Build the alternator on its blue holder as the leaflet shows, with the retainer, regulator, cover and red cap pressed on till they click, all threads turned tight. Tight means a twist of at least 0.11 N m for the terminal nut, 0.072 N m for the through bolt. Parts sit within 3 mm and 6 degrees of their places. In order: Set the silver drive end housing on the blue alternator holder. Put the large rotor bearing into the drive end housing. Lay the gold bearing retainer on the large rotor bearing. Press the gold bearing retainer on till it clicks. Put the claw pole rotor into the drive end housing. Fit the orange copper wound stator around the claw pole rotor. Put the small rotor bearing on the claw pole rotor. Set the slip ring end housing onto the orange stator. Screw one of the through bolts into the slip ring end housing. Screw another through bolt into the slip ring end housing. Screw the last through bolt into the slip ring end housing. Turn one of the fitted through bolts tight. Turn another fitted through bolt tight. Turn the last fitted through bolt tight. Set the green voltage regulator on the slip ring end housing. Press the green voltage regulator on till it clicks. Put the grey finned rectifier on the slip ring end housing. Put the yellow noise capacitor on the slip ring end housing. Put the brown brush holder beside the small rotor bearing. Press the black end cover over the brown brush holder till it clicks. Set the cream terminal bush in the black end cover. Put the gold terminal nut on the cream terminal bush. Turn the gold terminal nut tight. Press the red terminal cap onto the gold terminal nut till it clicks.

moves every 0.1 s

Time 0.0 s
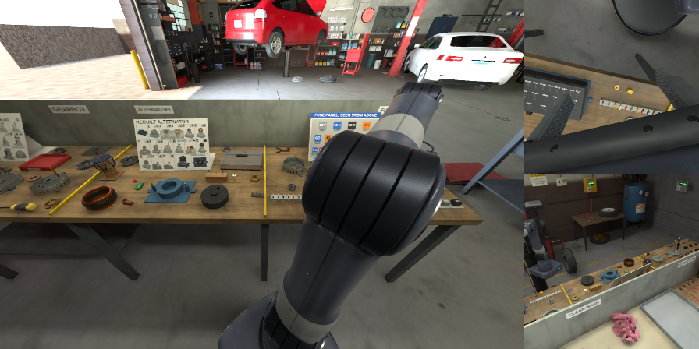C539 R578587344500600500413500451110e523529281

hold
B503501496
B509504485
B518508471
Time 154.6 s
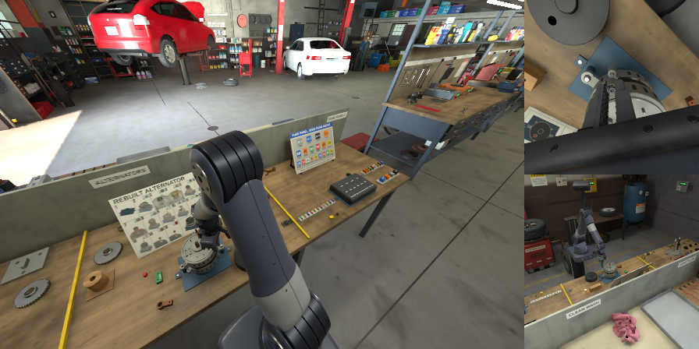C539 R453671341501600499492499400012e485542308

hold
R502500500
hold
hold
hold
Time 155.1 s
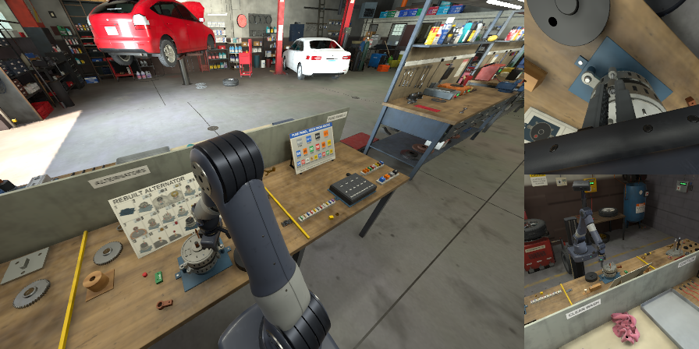C539 R453671342501600499492499400012e485542308

R503485504500502500500
R506472512500505500511
R514477530500513500500
R521492547500520500500
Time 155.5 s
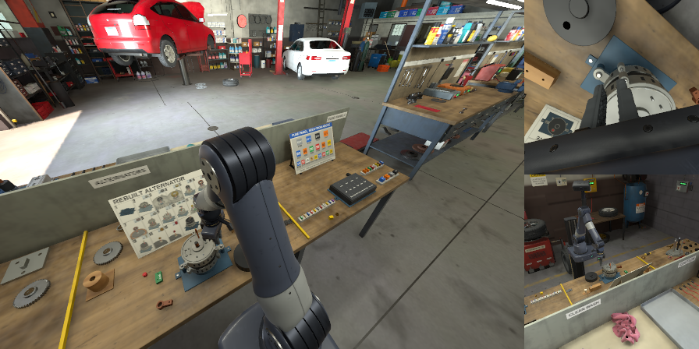C539 R456663348500600499482499402021e490540307

R524506554500525500500
R524516553500529500500
R523523551501531500500
R522527550501531499500
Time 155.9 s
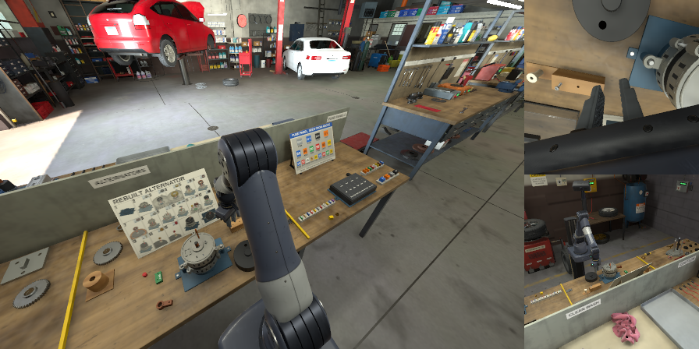C539 R466669371500600499443499418023e492547322

R522528550501529499500
R522527549501526500500
R518523540501520500500
R513516529501512500500
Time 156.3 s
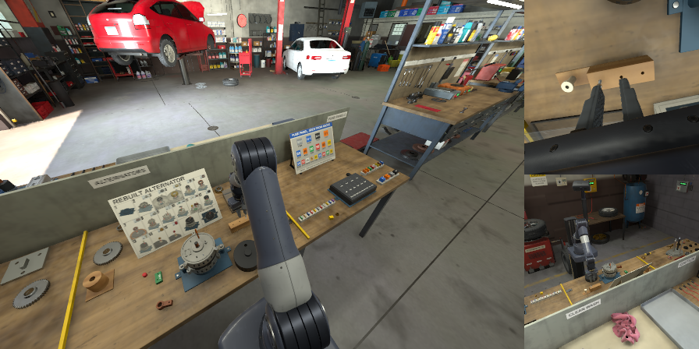C539 R475680391500600499417499445023e494559337

R508509517501507500500
R504504508
R502502503501501500500
hold
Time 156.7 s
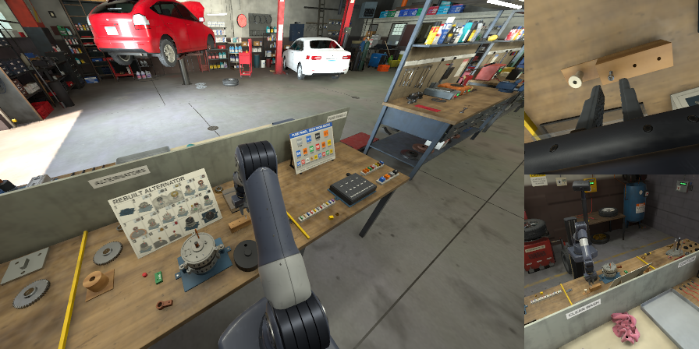C539 R477683396500600499413500450023e495563341

R500499499
hold
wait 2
R500499499
hold
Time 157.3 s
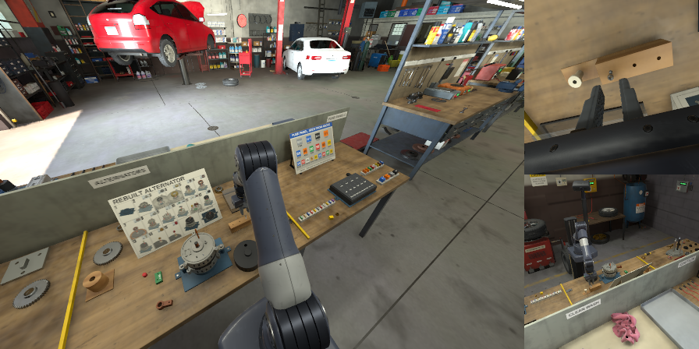C539 R477683396500600500413500450023e495563341

R500499499
R500499499
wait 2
R502508496
R503516494
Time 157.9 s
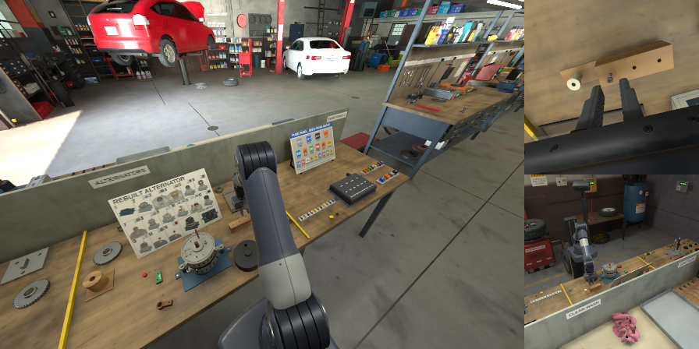C539 R477685395500600500413500450023e495563341

R503517495
R502512497
R501506499
hold
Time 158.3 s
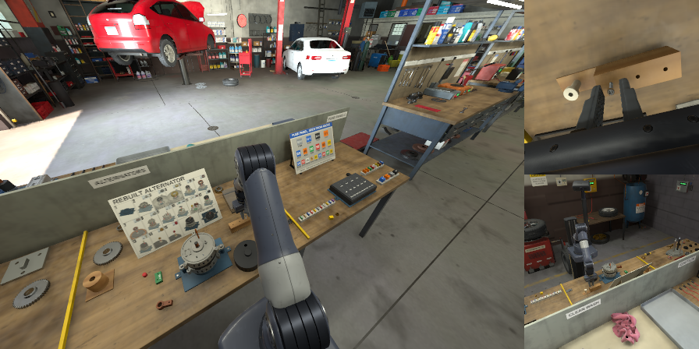C539 R478690395500600500413500450023e494566343

hold
R500499499500500500477
hold
hold
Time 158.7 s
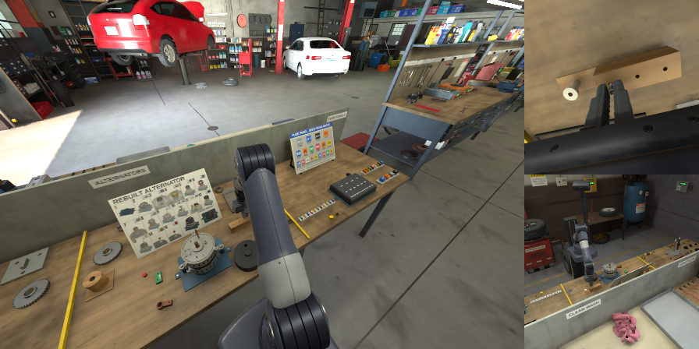C539 R477690395500600500413500450008e494566343

hold
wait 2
R501494499
R501487499
R501478499
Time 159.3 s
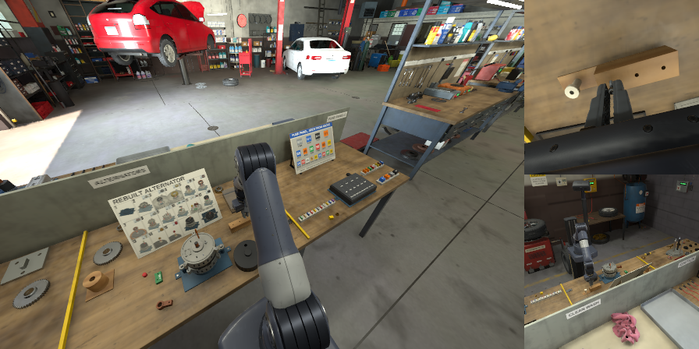C539 R477688394500600500413500450008e495565342

R501471500
R501469499
R500472499
R500483499
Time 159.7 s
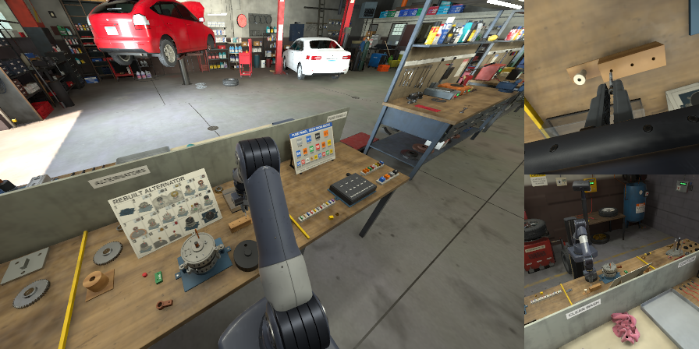C539 R477676394500600500413500450008e496558337

hold
hold
hold
R489493492
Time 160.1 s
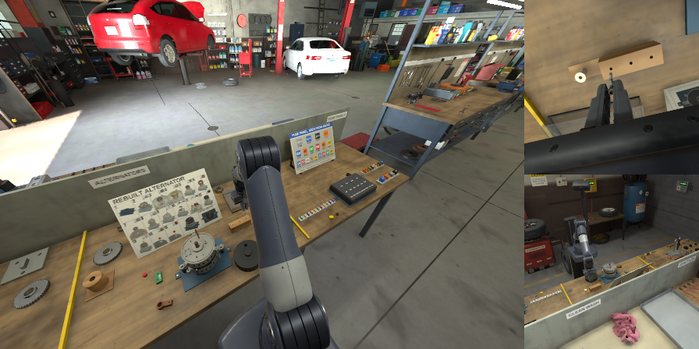C539 R477674394500600500413500450008e496557336

R477486484499500500500
R468480477
R464478475
R462476473499500501500
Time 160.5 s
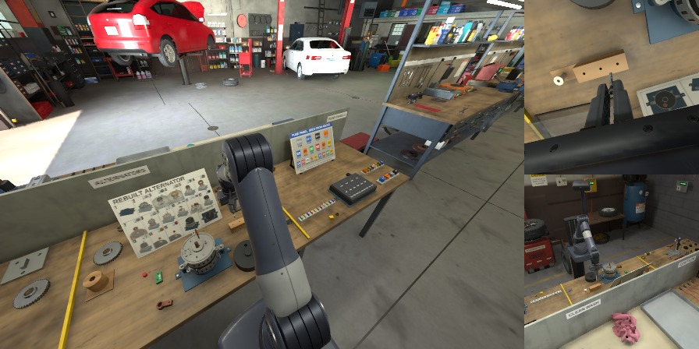C539 R462665385500600499413500450008e491552329

R462477473
R462477473498500501500
R462478474
R462479474499500501500
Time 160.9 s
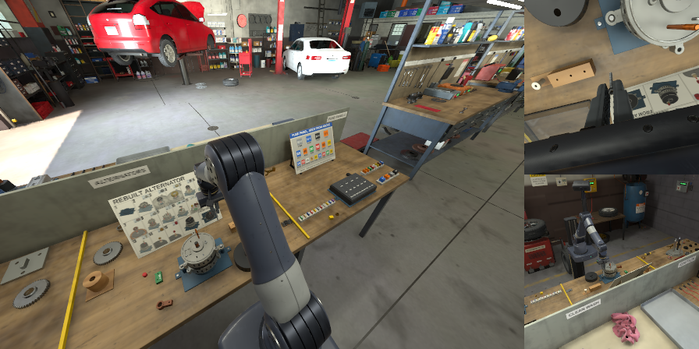C539 R445656373500600497413498450008e486548320

R461480473499500501500
R461486472499500501500
R461494473499500501500
R470506479499500501500
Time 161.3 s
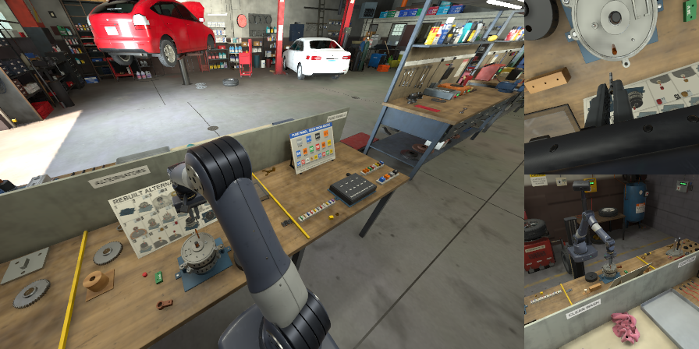C539 R428651362499600496413497450008e480547314

R481514487
R491512494
R496506497
R500502498
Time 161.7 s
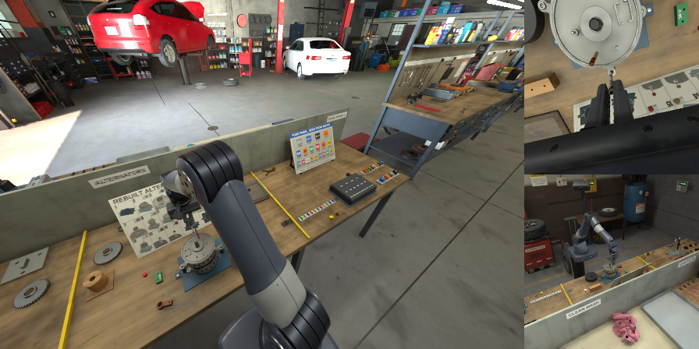C539 R424656360498600495413496450008e475549314

hold
hold
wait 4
R502499500
hold
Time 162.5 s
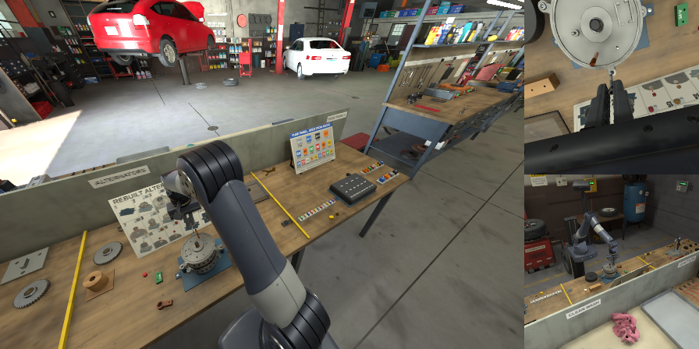C539 R424656360498600495413496450008e475549314

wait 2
R500500499
R499502499
R499504499
R501504499
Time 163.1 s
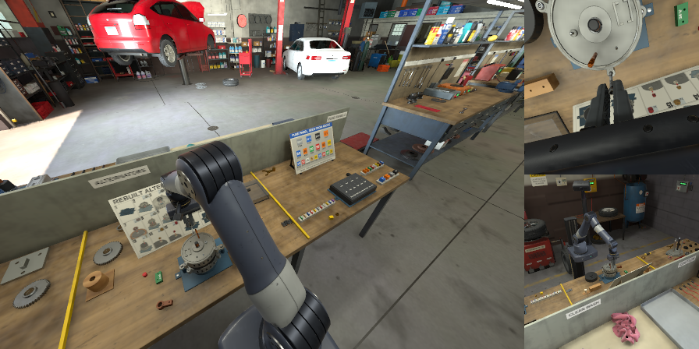C539 R424657359498600495413496450008e475550314

R502504499
R501505499
R501505500
R501505500
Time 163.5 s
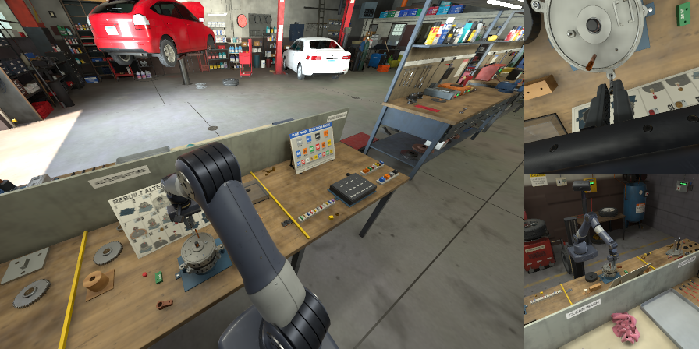C539 R424659359498600496413496450008e474551315

R502505500
R501505499
R501505499
R501505499
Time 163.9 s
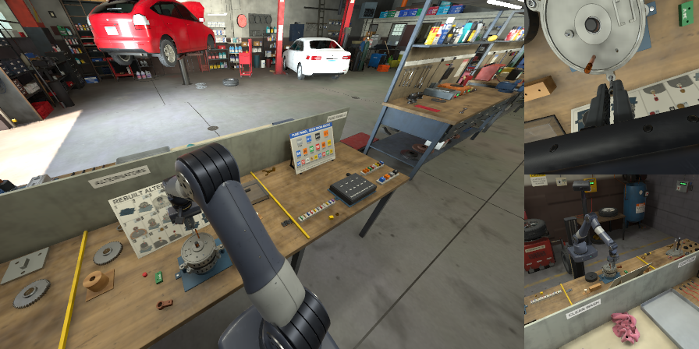C539 R424662359498600496413496450008e473552315

R502505500
R501505500
R501505500
R501504499
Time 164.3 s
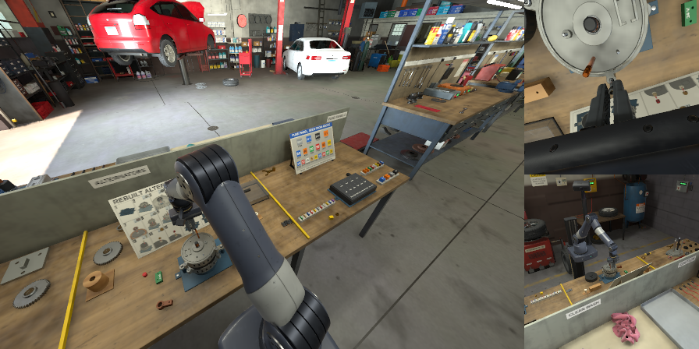C539 R424665359498600495413496450008e472553316

R501505499
R501505499
R501505500
R501505500
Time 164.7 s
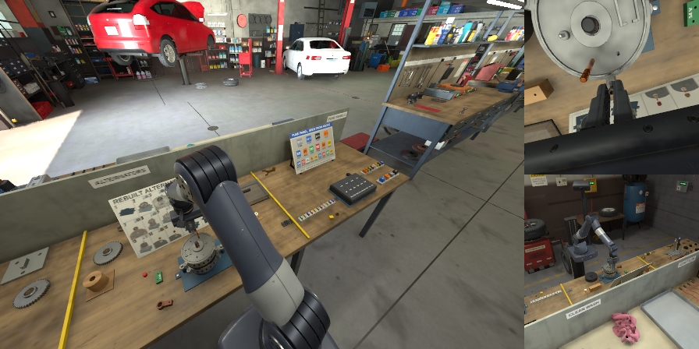C539 R424667359498600495413496450008e472554317

R501505500
R501504500
R502504500
R502505499
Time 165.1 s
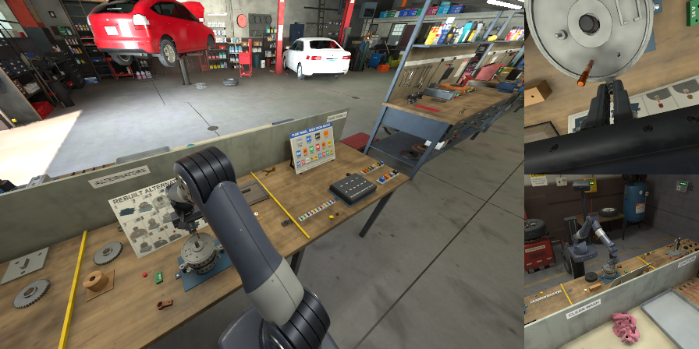C539 R424669359498600496413496450008e471555318

R501505499
R501505500
R501504500
hold
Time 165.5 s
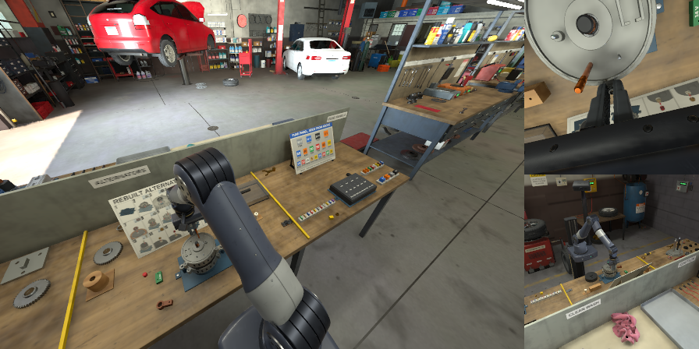C539 R424671359498600496413496450008e470556319

R501499500
hold
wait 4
R505499500502500499510
R508499501504500498504
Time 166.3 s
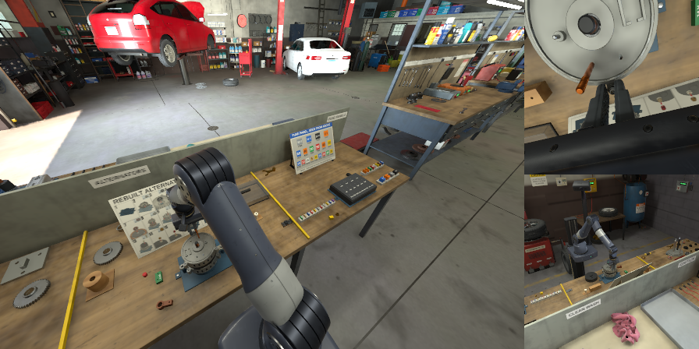C539 R425671359499600497413498450015e470556318

R503499508
R495499513
R492500509501500500500
R492500499
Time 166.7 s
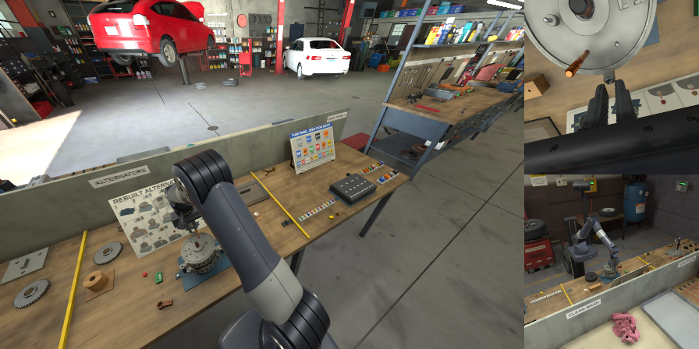C539 R422671362500600499413499450012e469557319

R498499489
R507499485
R514499487
R512499497
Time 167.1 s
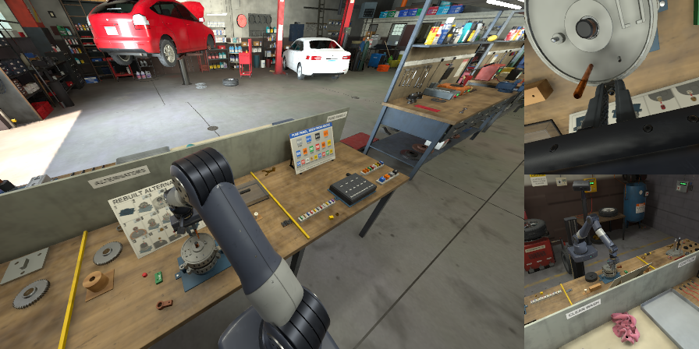C539 R424671359500600500413500450012e470555317

R504500511
R496500516
R492500510
R492499499
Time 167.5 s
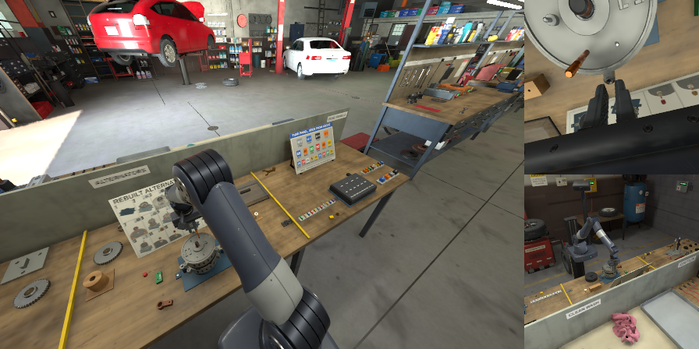C539 R422671362500600499413499450012e469557319

R498499488
R507499485
R513499487
R511499499
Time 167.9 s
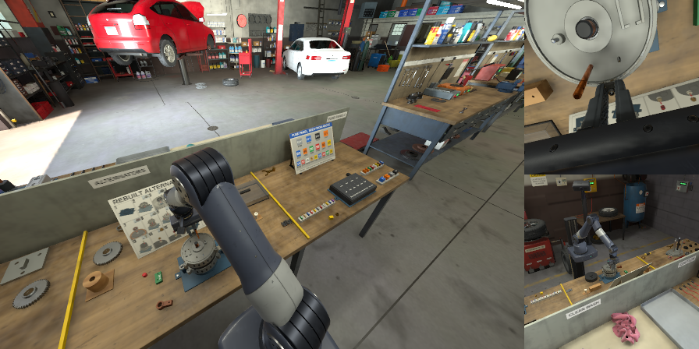C539 R424671359500600500413500450012e470555317

R504500511
R496500516
R492499511
R492499499
